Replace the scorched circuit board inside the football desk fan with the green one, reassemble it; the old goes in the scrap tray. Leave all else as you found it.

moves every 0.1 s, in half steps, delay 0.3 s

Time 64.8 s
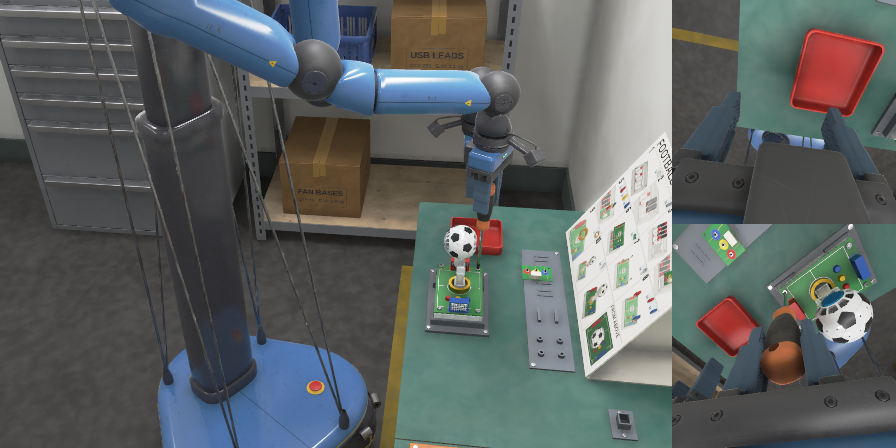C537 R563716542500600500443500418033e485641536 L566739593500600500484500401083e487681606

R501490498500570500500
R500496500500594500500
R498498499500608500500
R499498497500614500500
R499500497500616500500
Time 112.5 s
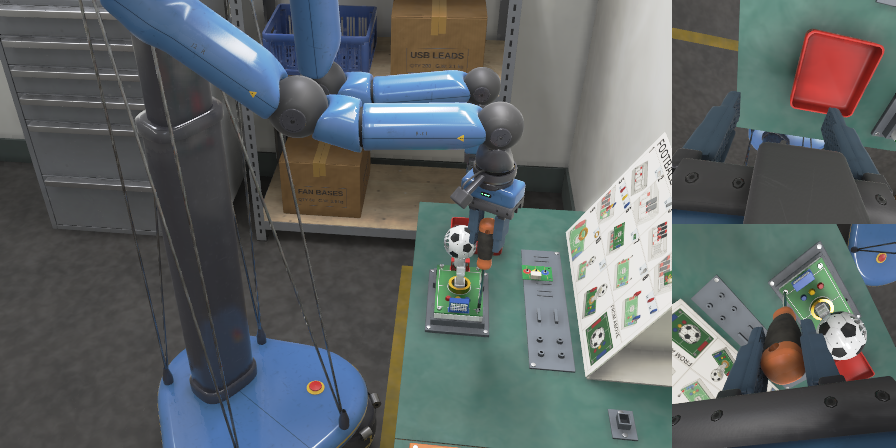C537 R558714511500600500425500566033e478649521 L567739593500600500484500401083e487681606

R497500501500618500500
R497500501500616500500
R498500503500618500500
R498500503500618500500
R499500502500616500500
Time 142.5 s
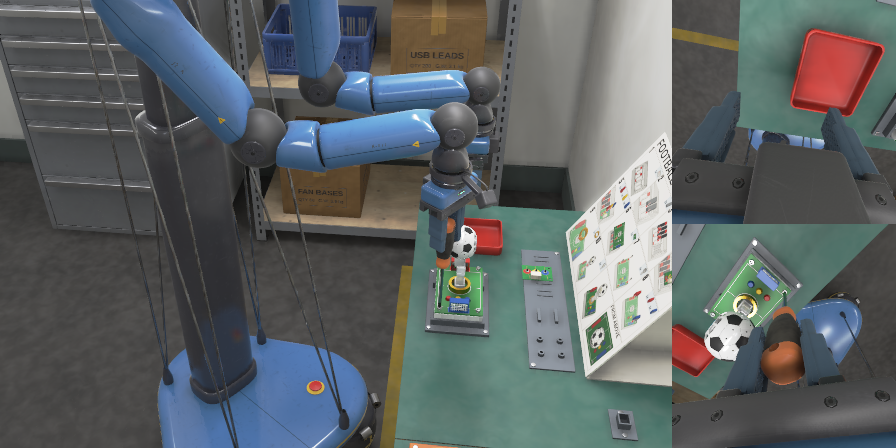C537 R540715514500600500428499431033e462665524 L566739593500600500484500401083e487681606

R501494498500582500500
R498496499500602500500
R498498499500612500500
R498500499500616500500
R498500499500618500500
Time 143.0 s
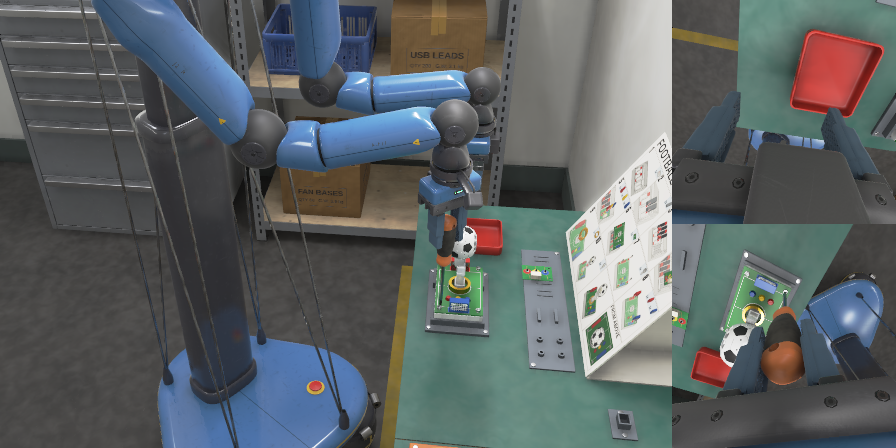C537 R540714514500600500411500455033e461665524 L567739593500600500484500401083e487681606

R498498499500618500500
R498498499500618500500
R498500499500616500500
R497500501500616500500
R497500501500618500500
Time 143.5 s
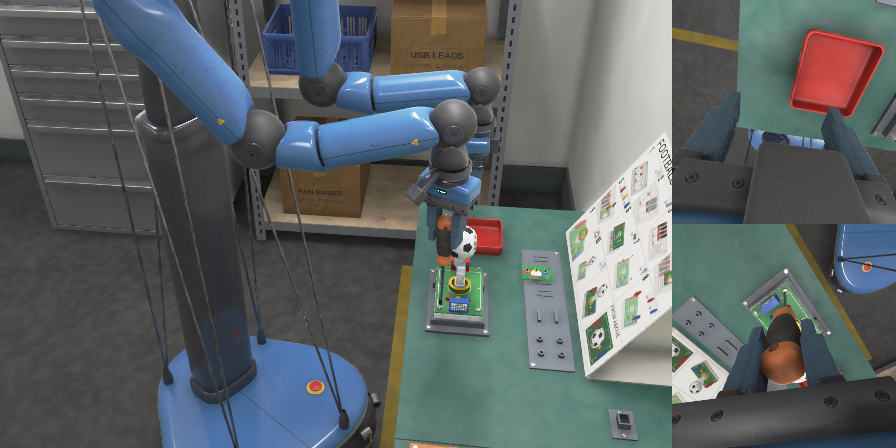C537 R540714514500600500425500566033e461665524 L567739593500600500484500401083e487681606

R499498502500618500500
R499498502500616500500
R499498502500616500500
R499500502500618500500
R499500502500616500500
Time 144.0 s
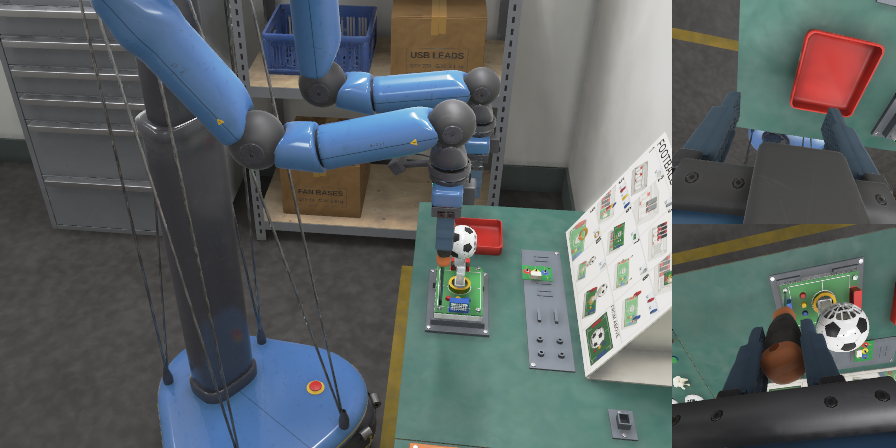C537 R540714514500600500527500596033e461665524 L567739593500600500484500401083e487681606

R499498502501616498500
R499498502501618498500
R500500500500618500500
R502500501500616500500
R502498501500616500500
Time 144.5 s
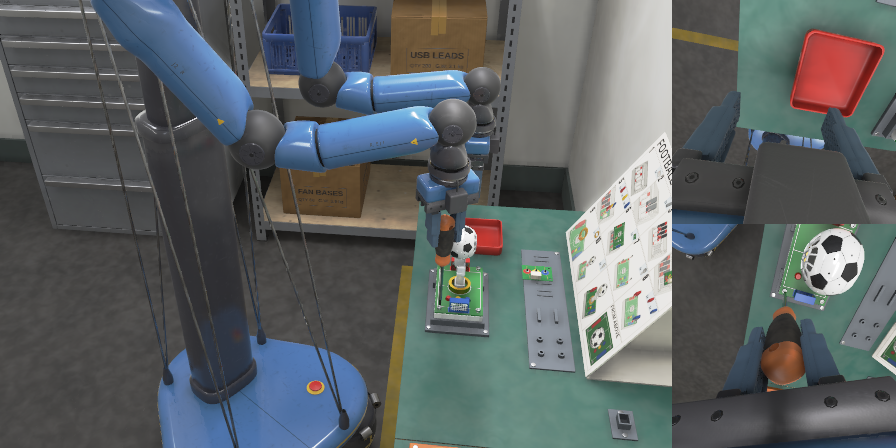C537 R539714514500600500596500529033e461665524 L567739593500600500484500401083e487681606

R499500502500600500500
R499510502500518500500
R498518499500430500500
R498514499500390500500
R499508497498384499500
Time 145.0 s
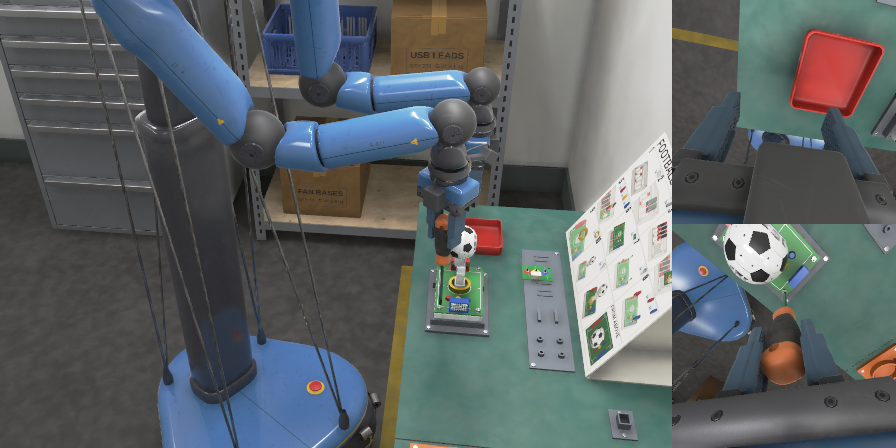C537 R540714514500600500563500422033e461665524 L567739593500600500484500401083e487681606

R499508497500382500500
R500508496500382500500
R502508497500382500500
R501508498498384499500
R501508498498384499500
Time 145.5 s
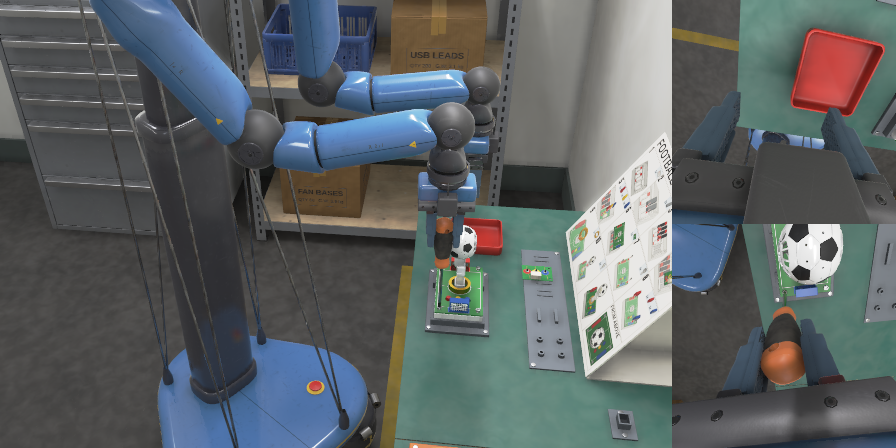C537 R539715514500600500600500491033e461665524 L566739594500600500484500401083e487681606

R502508497501382498500
R502508497501382498500
R503508499498382499500
R503508499498382499500
R503508499501384498500
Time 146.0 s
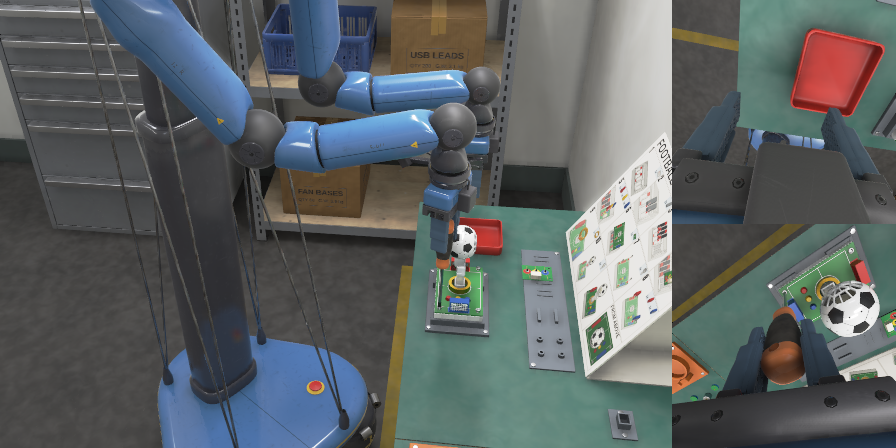C537 R539715514500600500542500591033e461665524 L566739594500600500484500401083e487681606

R503508499501382498500
R503508499499382497500
R502508501501382498500
R502508501501382498500
R502508501501382498500
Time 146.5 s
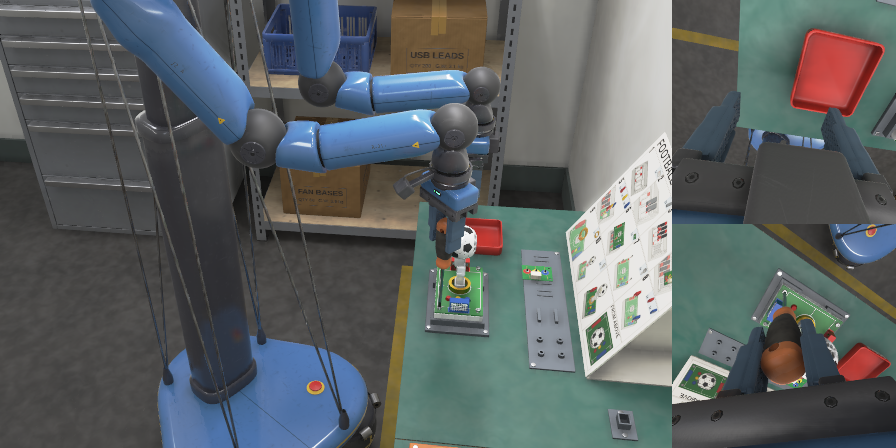C537 R540715514499600500446500584033e462665524 L566739593500600500484500401083e487681606

R501508503501382498500
R501506503501382498500
R501506503501390498500
R500508500501432498500
R500508500
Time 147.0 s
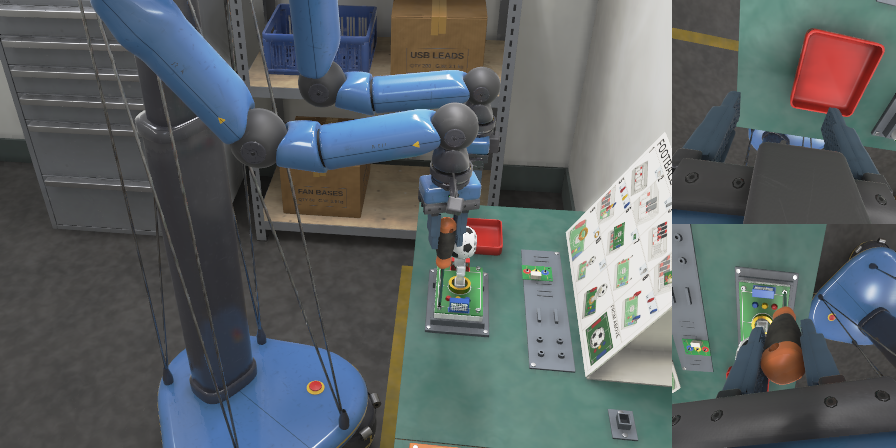C537 R540715514500600500403500476033e462665524 L566739593500600500484500401083e487681606

hold
hold
R500496500500508500500
R500486500500522500500
R503486499500552500500
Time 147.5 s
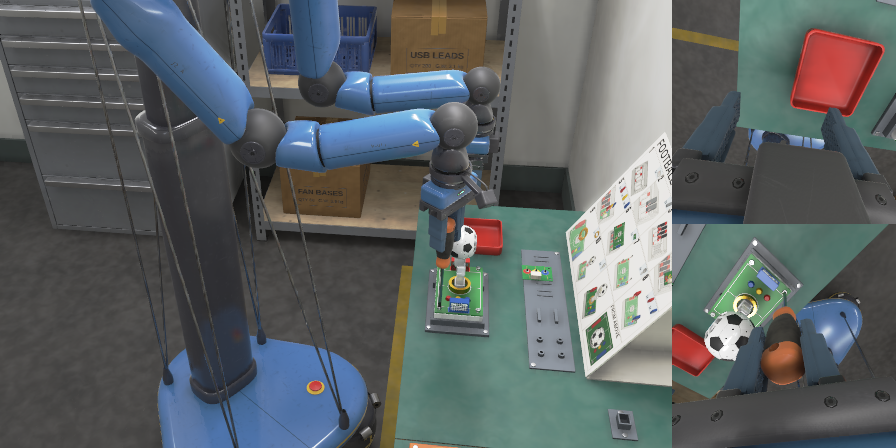C537 R540715514500600500428500431033e461665524 L566739593500600500484500401083e487681606

R501494498500582500500
R498498499500602500500
R498498499498612499500
R498498499498616499500
R498500499500618500500
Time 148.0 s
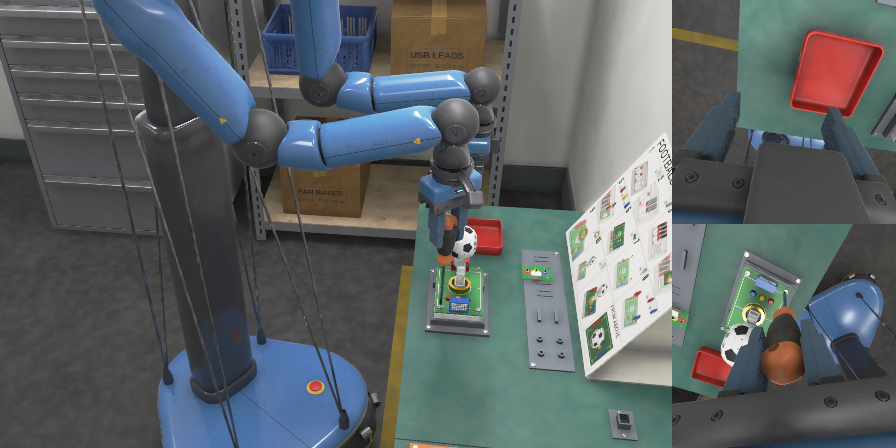C537 R540714514500600500407500463033e462665524 L567739593500600500484500401083e487681606

R498500499500618500500
R498498499500616500500
R498498499500616500500
R498500499500616500500
R497500501500618500500
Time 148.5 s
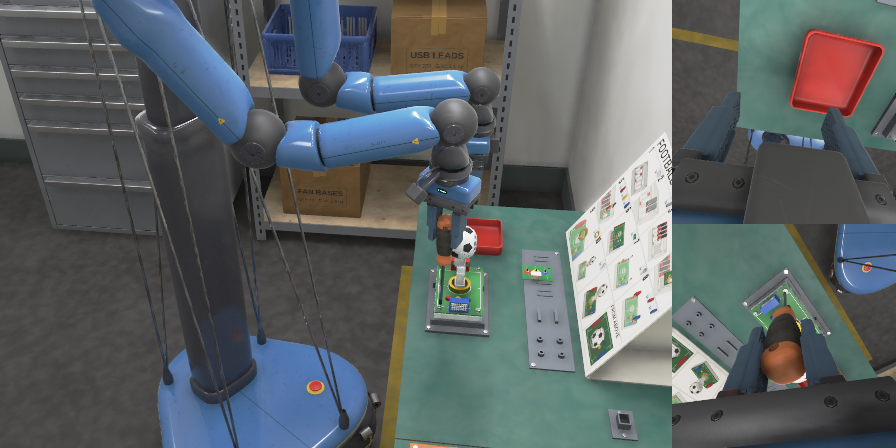C537 R540713514500600500418500558033e461665524 L567739593500600500484500401083e487681606

R499500502500616500500
R499498502500616500500
R499498502501618498500
R499500502499616497500
R499500502500616500500
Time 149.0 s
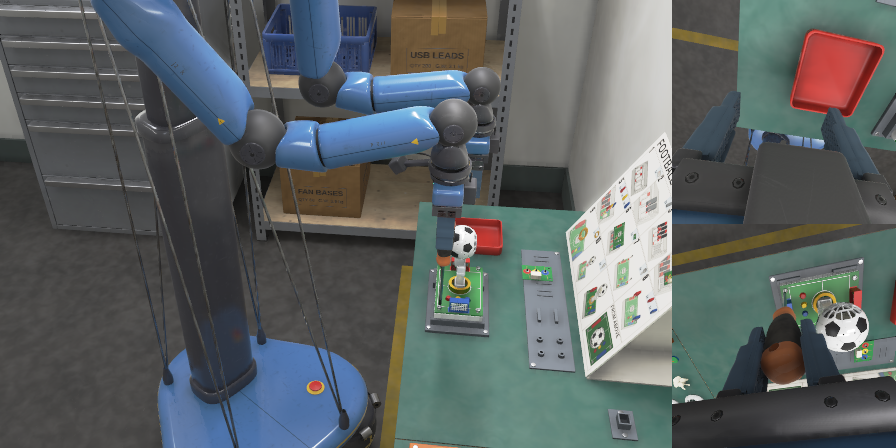C537 R540713514500600500527500596033e461665524 L567739593500600500484500401083e487681606

R499498502500616500500
R499498502500618500500
R499500502500618500500
R501500503500616500500
R502498501500616500500
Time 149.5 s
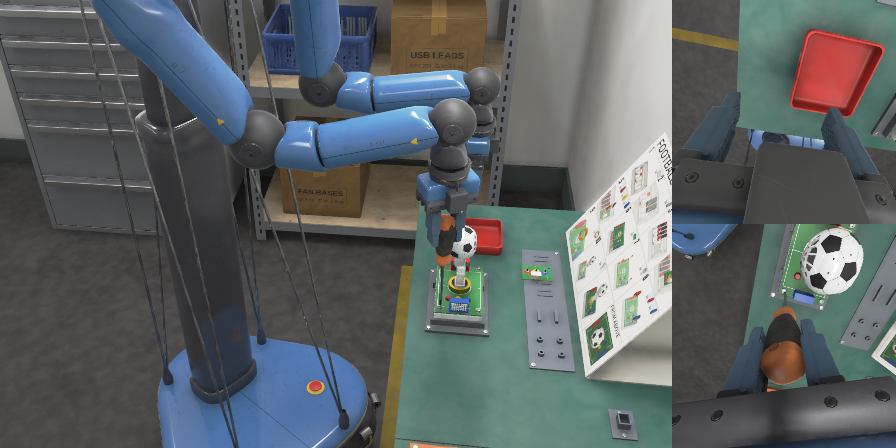C537 R539713514500600500596500529033e461665524 L567739593500600500484500401083e487681606

R500500500500602500500
R500510500500518500500
R498518499500428500500
R498514499500390500500
R498508499498384499500
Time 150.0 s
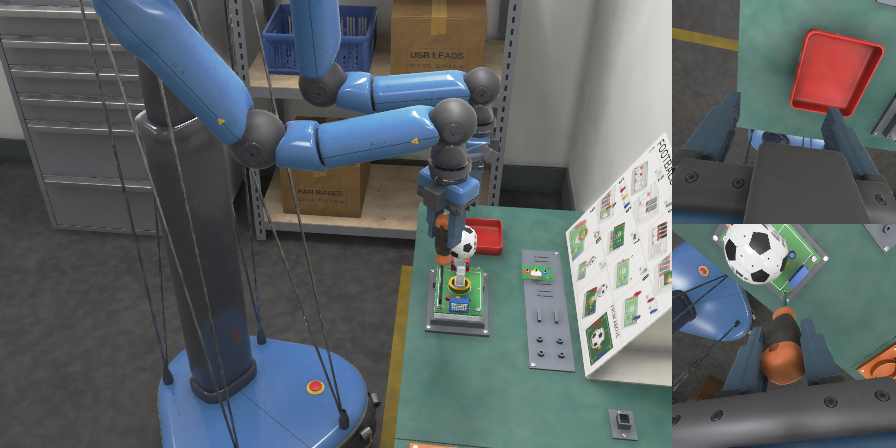C537 R540713515500600500562500422033e461665524 L567739593500600500484500401083e487681606

R499508497498382499500
R500508496500384500500
R500508496500384500500
R502508497500382500500
R502508497500382500500
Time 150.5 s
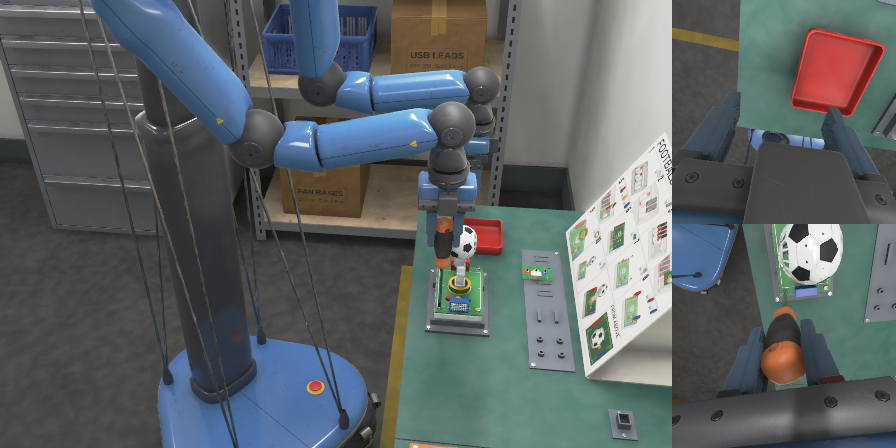C537 R539715515500600500600500502033e461665524 L566739594500600500484500401083e487681606

R501508498499382497500
R501506498499382497500
R504506498501382498500
R504506498500382500500
R503506499498382499500
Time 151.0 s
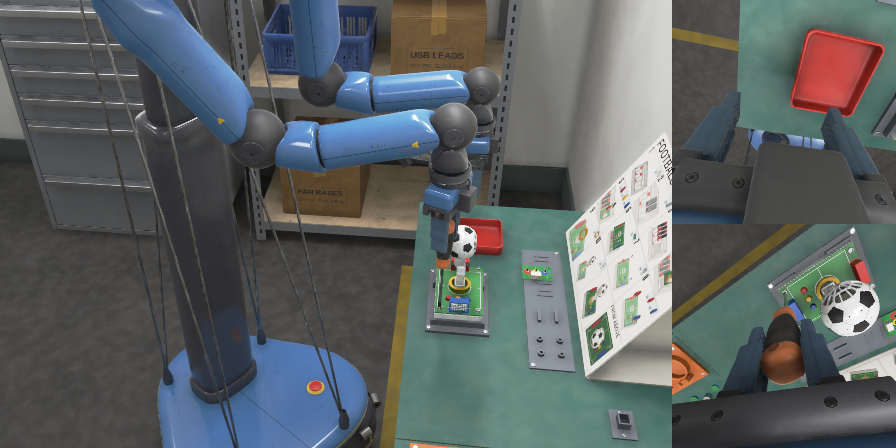C537 R539715514499600500542500591033e461665524 L566739593500600500484500401083e487681606

R502506501499382497500
R502506501501382498500
R502506501501382498500
R502506501501384498500
R502506501500382500500
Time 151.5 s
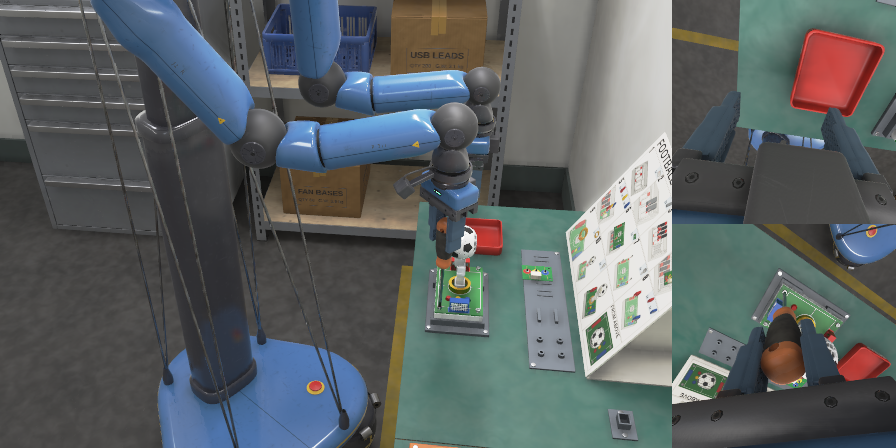C537 R540715514500600500436500577033e461665524 L567739593500600500484500401083e487681606

R501506503500382500500
R501506503501382498500
R499506502501390498500
R499506502501432498500
R500506500500476500500
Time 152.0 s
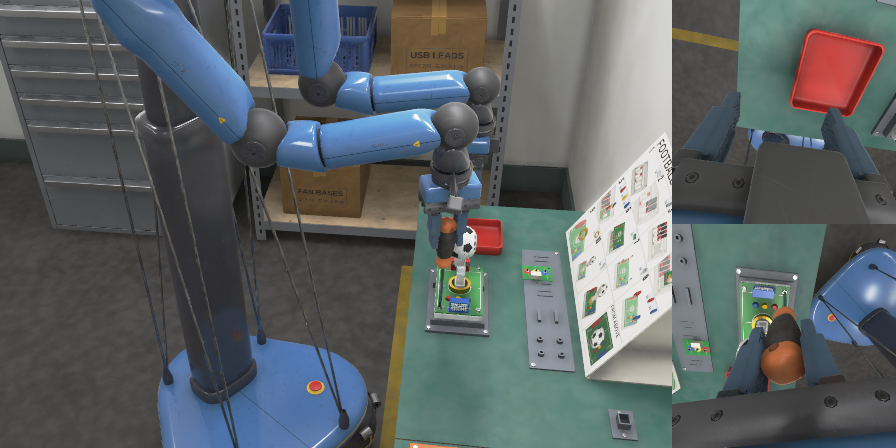C537 R540715514499600499403499476033e462665524 L567739593500600500484500401083e487681606

hold
hold
R500492500 L496486476
R500474500 L489472449498500499500
R502454497 L485460428
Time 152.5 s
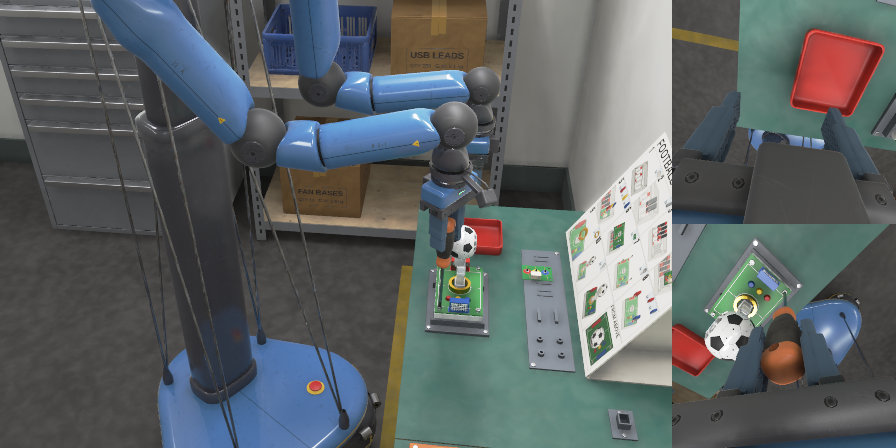C537 R540715514500600499428499430033e462665524 L567739593500600500484500401083e487681606

R502444489501502498500 L482452414498500499500
R507438465500506500500 L481446409497500498500
R514440438500510500500 L481446409
R519446423500512500500 L482448407497500498500
R521452416500514500500 L481450404
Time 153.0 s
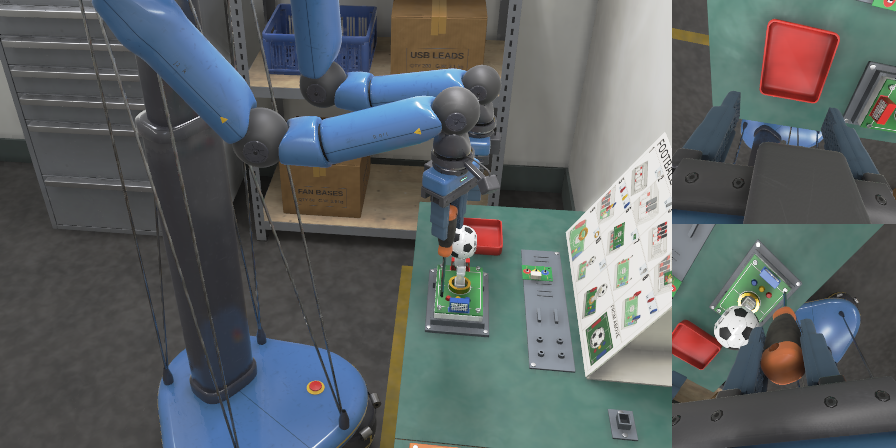C537 R540708514500600500428500431033e462664524 L564732581501600500484500401083e488681605

R523454413500514500500 L479458403497500501500
R521454412500514500500 L475466403497500501500
R520452414500514500500 L468480403
R519452415498514499500 L465494404
R521454416498514499500 L470508423501500503500
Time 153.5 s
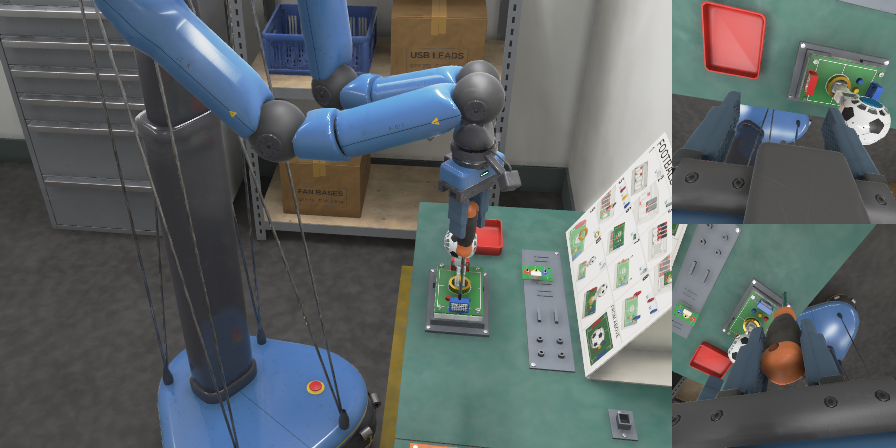C537 R546692493500600500420500440033e471655513 L558717553503600498484498401083e495681600

R522454415500514500500 L478516447502500504500
R522452415500516500500 L490512475
R521454416498514499500
R517460431498512499500
R511470451498508499500 L499500502
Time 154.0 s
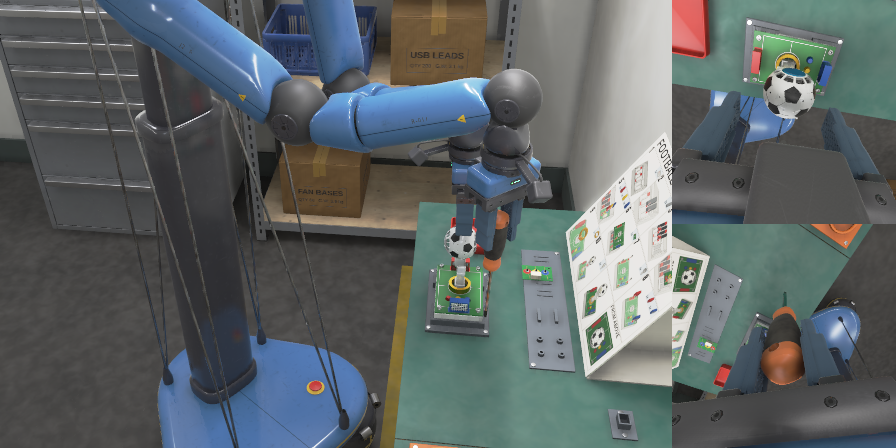C537 R551681471500600500413500450033e480639500 L551715531502600498484499401083e500679590

R505482473498504499500
hold
hold
hold
L499516502502500501500
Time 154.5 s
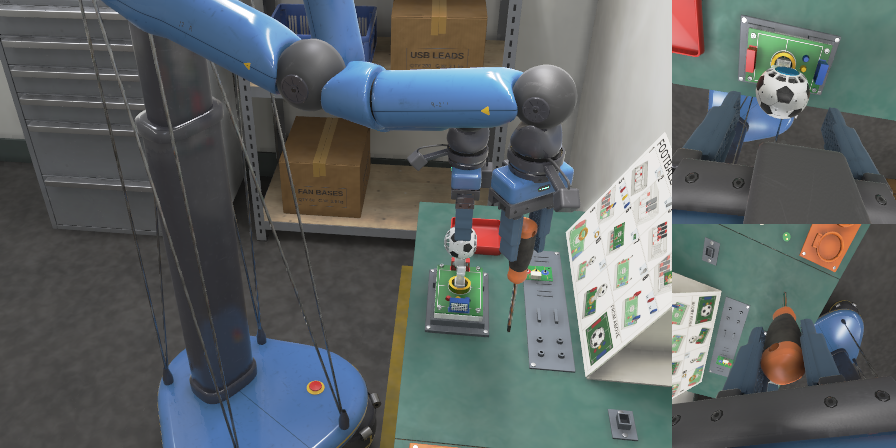C537 R556671452500600500408500460033e485620490 L550717529501600499484499401083e500679590

L499534502503500502500
L499544502
L499548502
L499544502
L499536502
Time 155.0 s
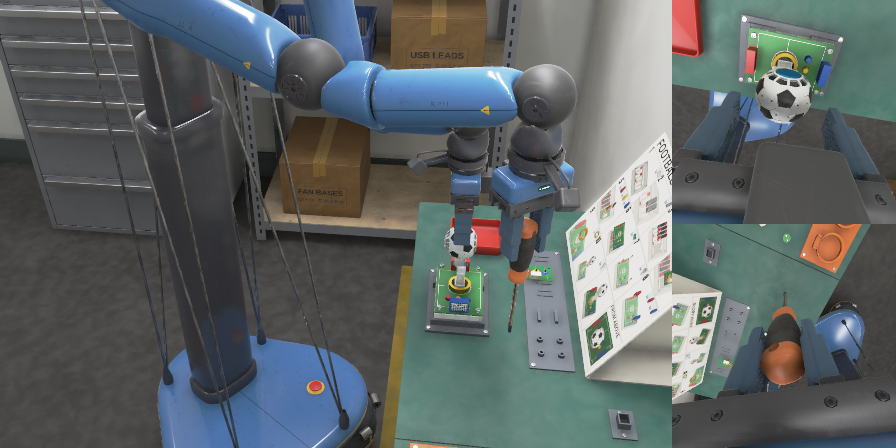C537 R556671452500600499408500460033e485620490 L550720529501600500484500401083e500679590

L500522500
L500508500500500500500
hold
hold
L500500500500500500474
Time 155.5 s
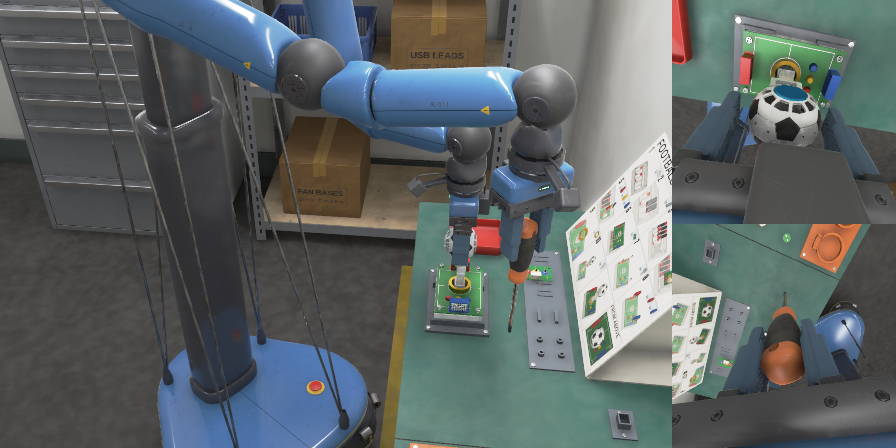C537 R556671452500600499408500460033e485620490 L550731530500600500484500401083e499679591

hold
hold
hold
hold
hold
L499500502500500500495
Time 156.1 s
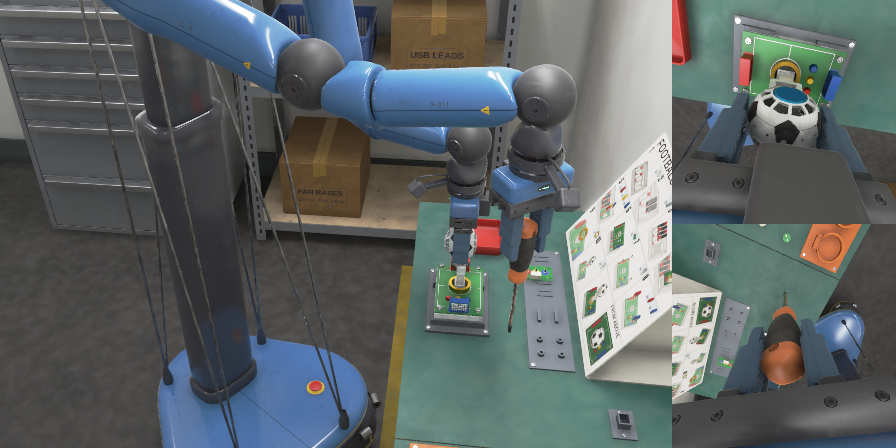C537 R556671452500600499408500460033e485620490 L550731530500600500484500401067e499679591

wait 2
L500492500
L500484500
L500472500
L498468499
L498476499
hold
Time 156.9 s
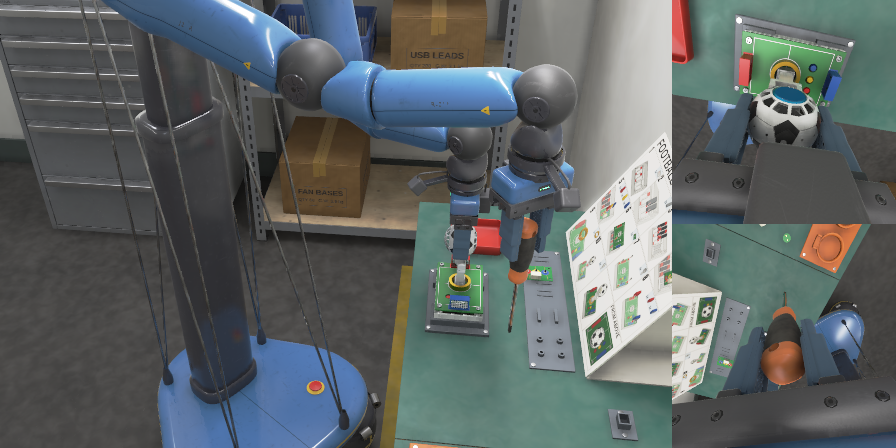C537 R556671452500600499408500460033e485620490 L550729530500600501484501401060e499679591

L499498502
hold
L499500497
L495500474
L489498444
L485498418
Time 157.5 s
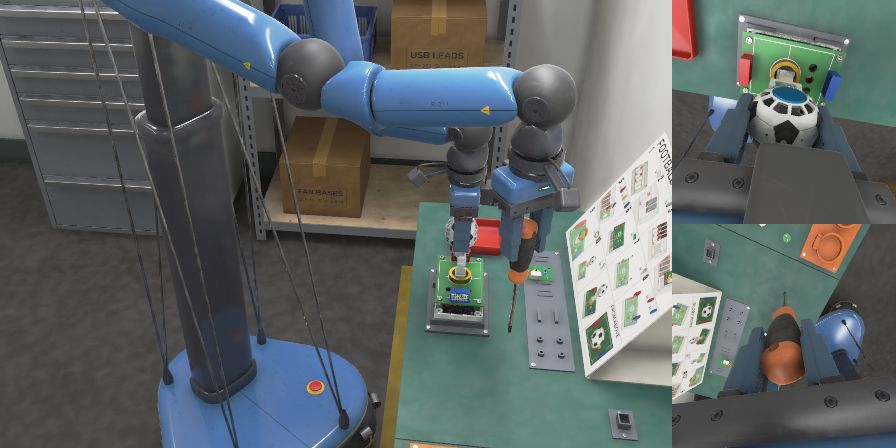C537 R556671452500600499408500460033e485620490 L550725530500600500484500401060e499679590

L482498400
L480498394
L479498396
L479496396
L480500399
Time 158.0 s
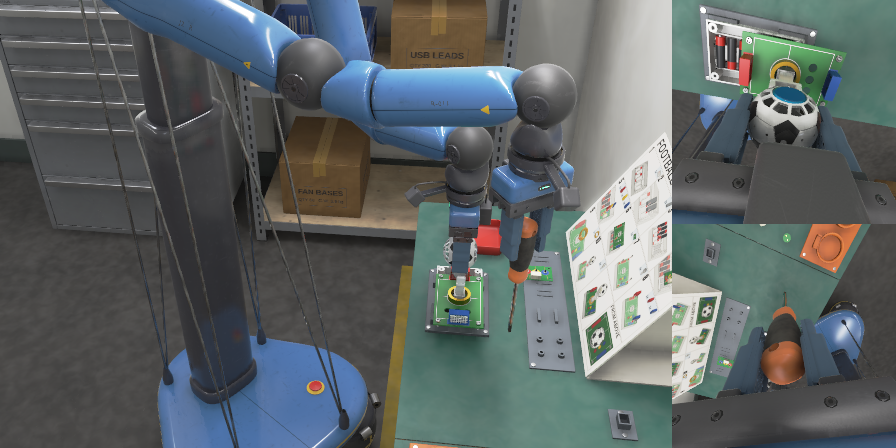C537 R556670452500600499408500460033e485620490 L547726515500600501484501401060e504675579

L484520415
L489542437
L494552468
L498552492
L501536503
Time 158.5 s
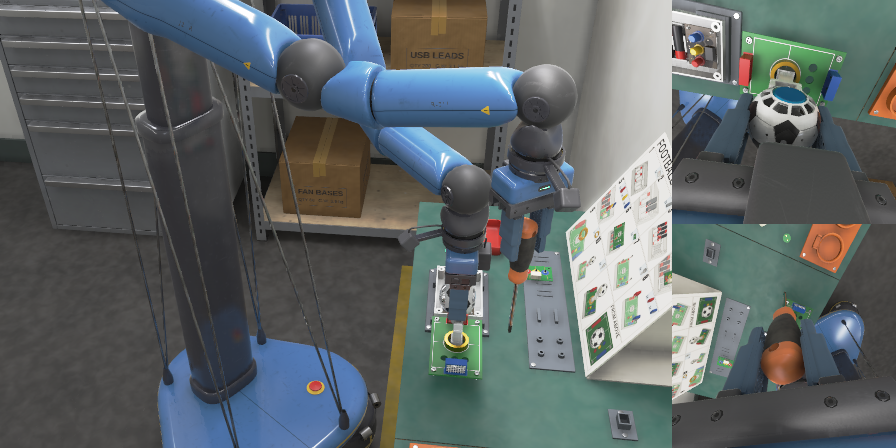C537 R556671452500600499408500460033e485620490 L542728485500600501484501401060e508664557

L501518503497500501524
hold
L499502502500500500500
hold
hold
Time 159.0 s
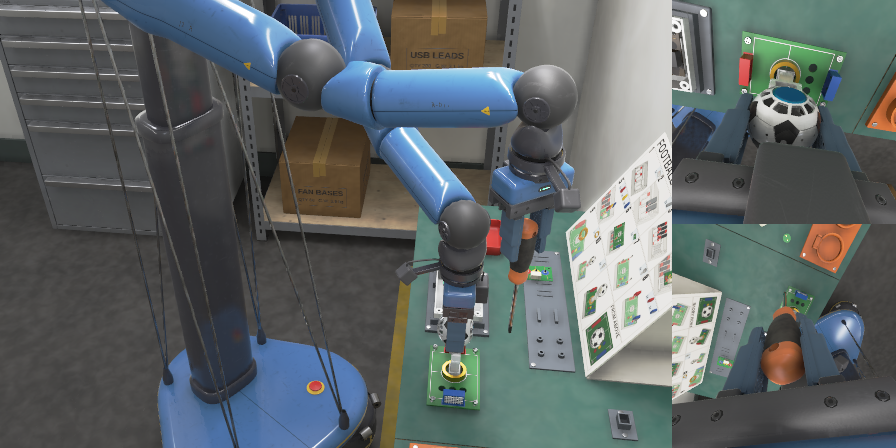C537 R556671452500600499408500460033e485620490 L541739481500600500484500401060e510659551

hold
hold
hold
hold
hold
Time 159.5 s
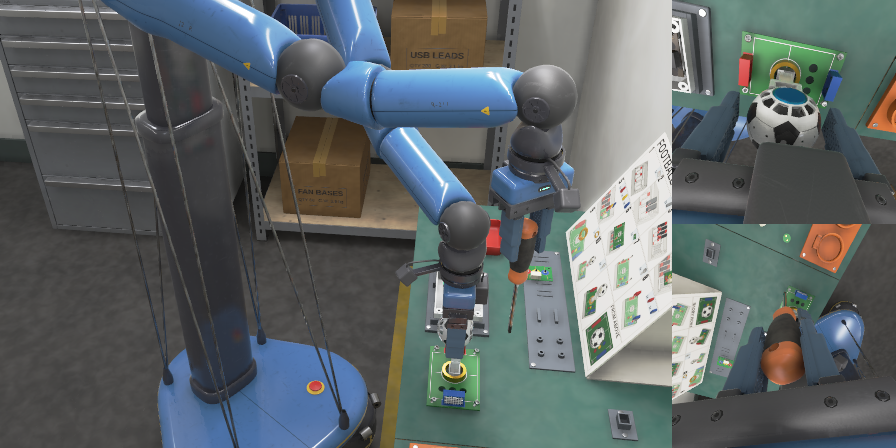C537 R556671452500600499408500460033e485620490 L541739481500600500484500401084e510659551

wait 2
L499470502
L499440502500502500496
L497422505500510500500
L496418510500520500483
L496444521502542501500
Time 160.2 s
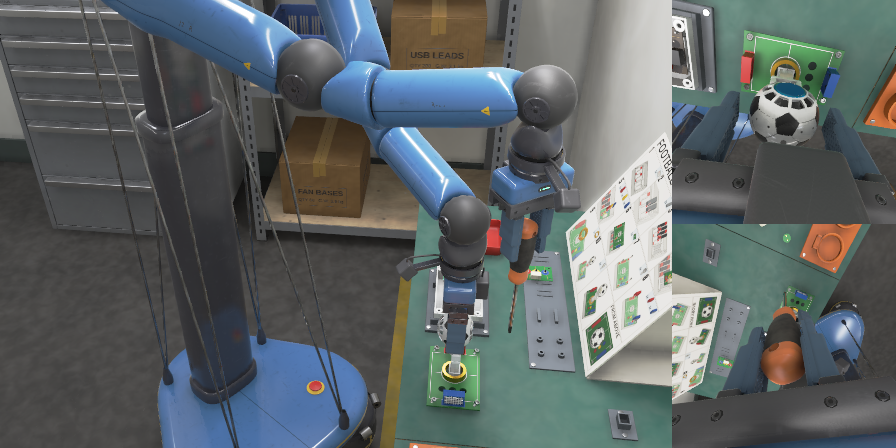C537 R556671452500600499408500460033e485620490 L541737481500600500484500401084e510660552

L495478532502564501487
L496502537500574500500
L500516542500576500491
L509536555500574500500
L516556566500574500491
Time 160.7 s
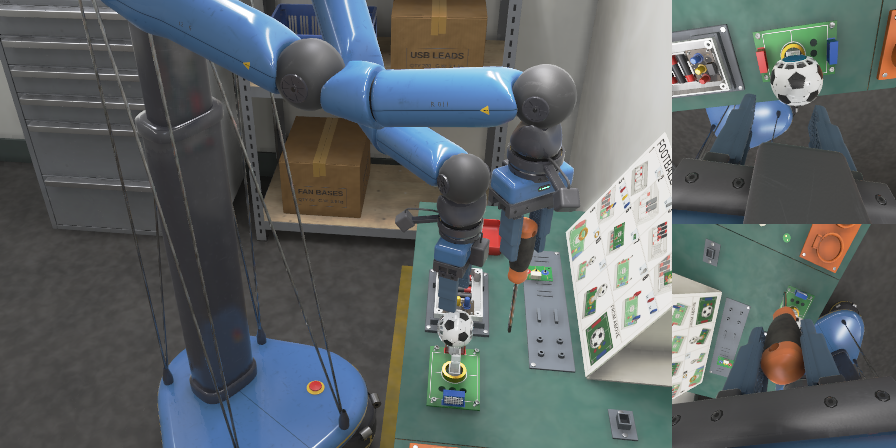C537 R556670452500600499408500460033e485620490 L540721485500600500454500411055e508664558

L520566571501574498500
L522568572501576498491
L523568570500576500500
L520568566500570500500
L514566546500548500500
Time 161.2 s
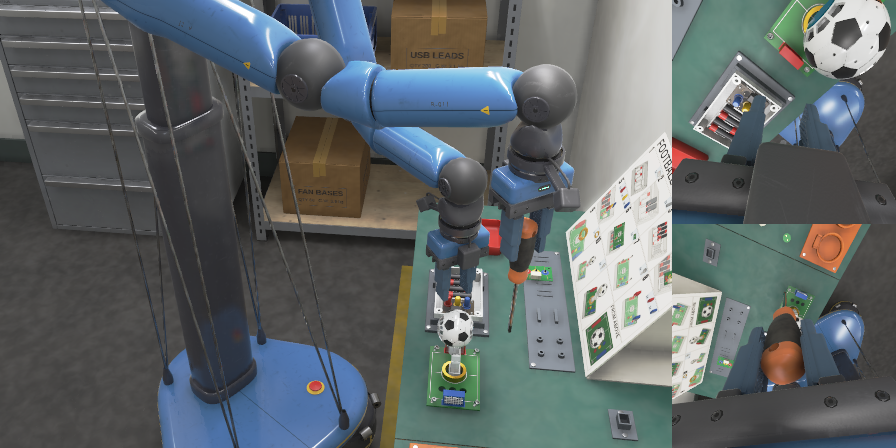C537 R556671452500600499408500460033e485620490 L544734503500600500404500471030e505672571

L507558523500526500500
L503534511
L501508503501502498500
hold
hold
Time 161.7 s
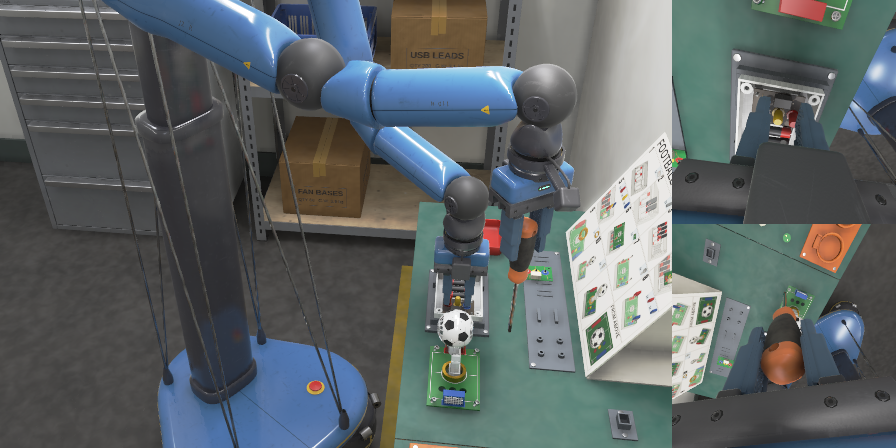C537 R556671452500600499408500460033e485620490 L548752515499600500401499517028e504676580

L498518499
L498534499498500499500
L498526499
L500510500
hold
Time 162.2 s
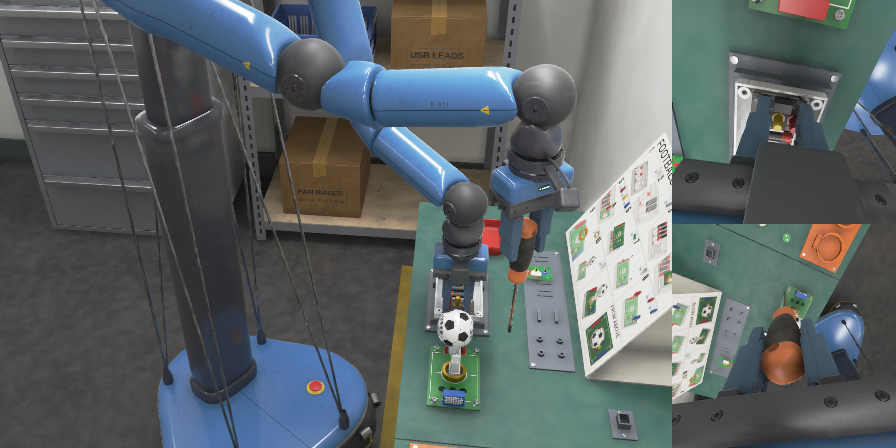C537 R556670452500600499408500460033e485620490 L548755515500600500401500517028e504675579

hold
L498498499500500500489
hold
L500500500
hold
hold
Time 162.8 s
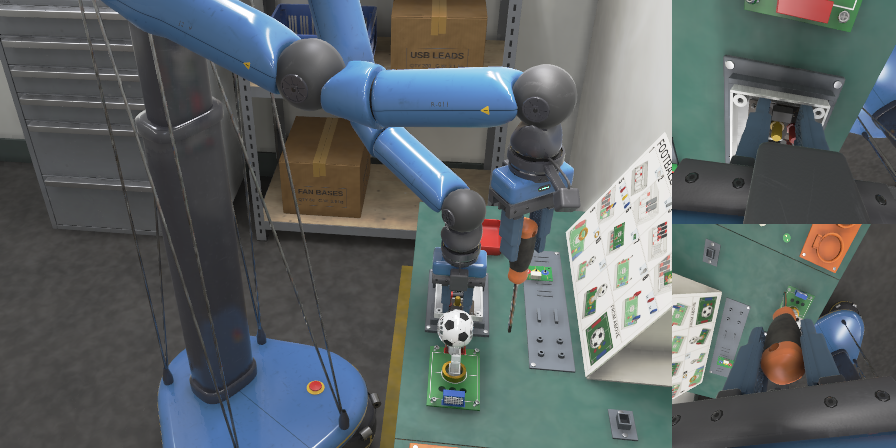C537 R556671452500600499408500460033e485620490 L547757515500600500401500517028e505675579

hold
L500500500500500500495
hold
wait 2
L499486502
L500470504
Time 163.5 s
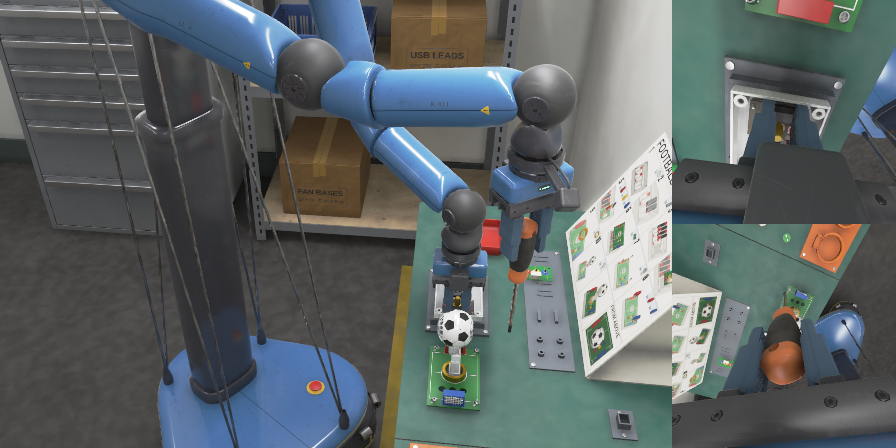C537 R556671452500600499408500460033e485620490 L548758515500600500401500517019e505675579

L505460519
L511458540
L520466564
L526482584
L530496596
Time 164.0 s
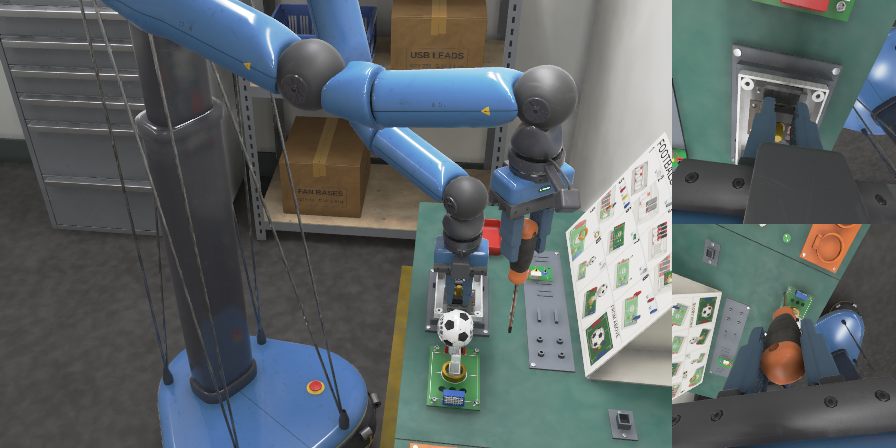C537 R556671452500600499408500460033e485620490 L548751518500600500401500517019e503676581

L533504600
L533506600
L531506599
L531506599
L532508597
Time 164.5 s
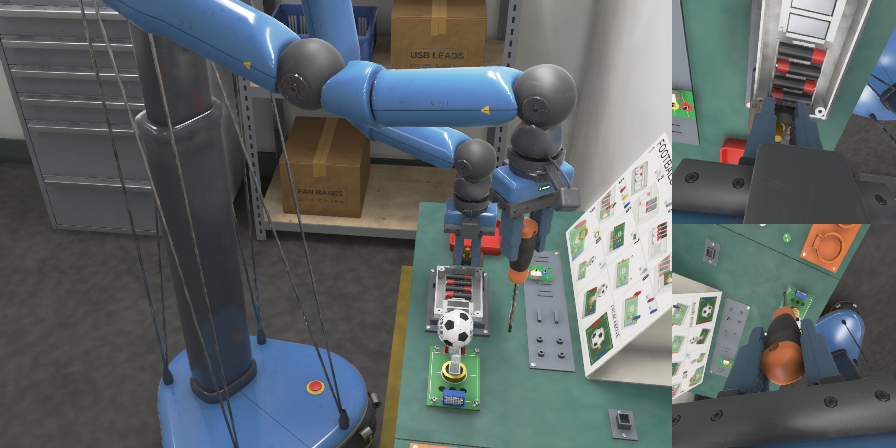C537 R556671452500600499408500460033e485620490 L556748542500600499401500517019e498680595

L530512586503502499500
L523518570
L516520547
L509518527
L504510512
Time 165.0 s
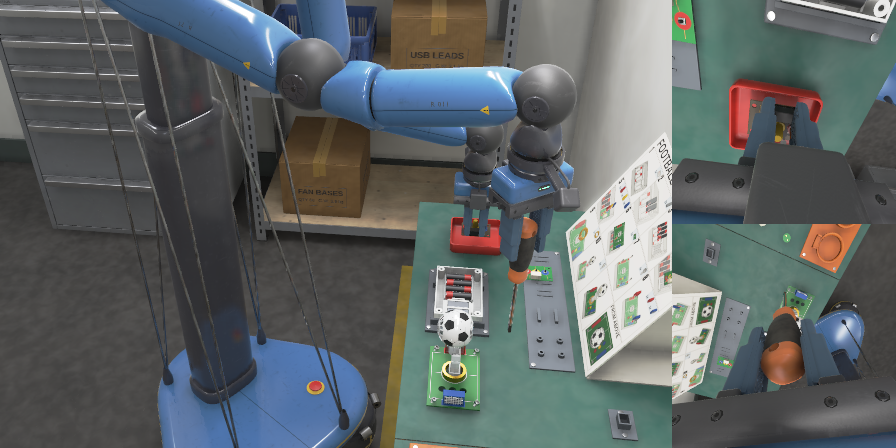C537 R556670452500600499408500460033e485620490 L564751568500600500402500518019e493681602

L501502503500500500500
hold
hold
L500512500
L500524500
L500528500
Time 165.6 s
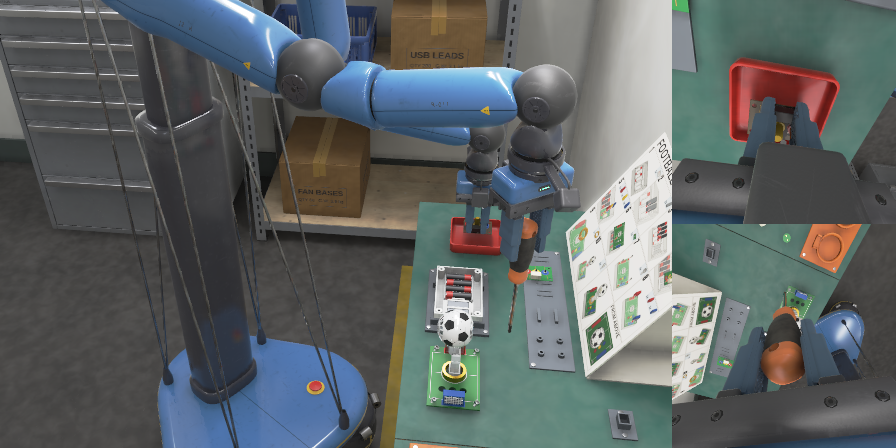C537 R556671452500600499408500460033e485620490 L566754573500600500402500518019e493681603

L500528500
L500520500
L500510500498500499510
L498504499498500499508
L497502501
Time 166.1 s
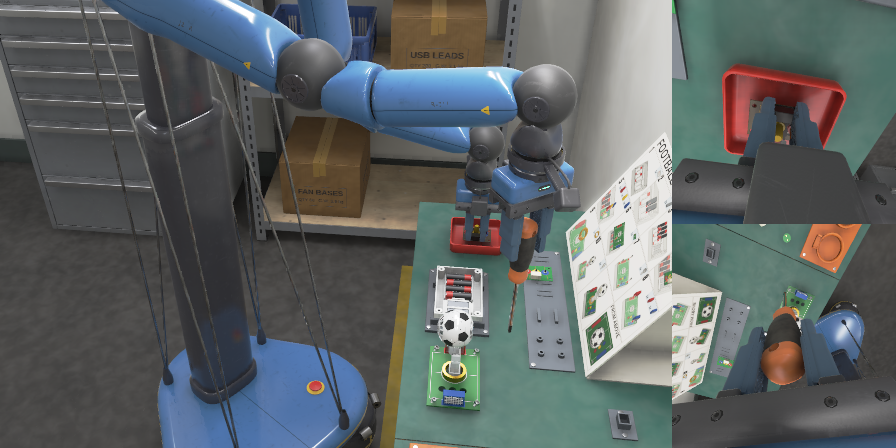C537 R556671452500600499408500460033e485620490 L566760573500600500402500518019e495681603

hold
hold
hold
hold
hold
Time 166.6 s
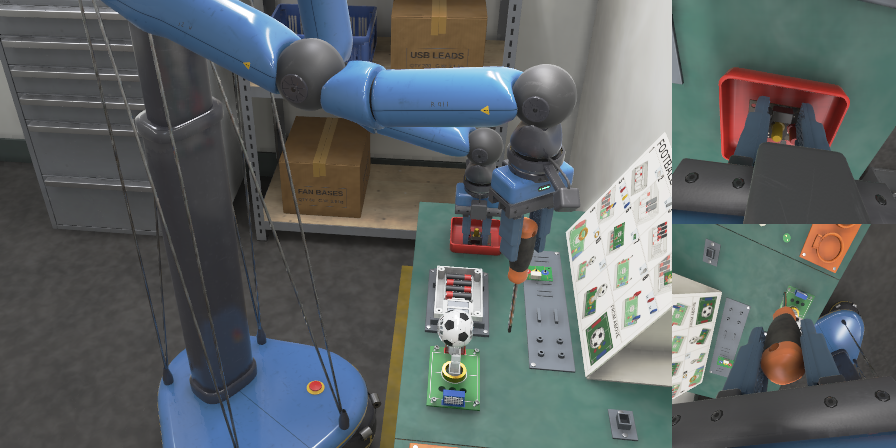C537 R556671452500600499408500460033e485620490 L566761573500600499402500518027e495681603

L500476500
L502456497
L518452478
L536460456
L551474440
L558490432
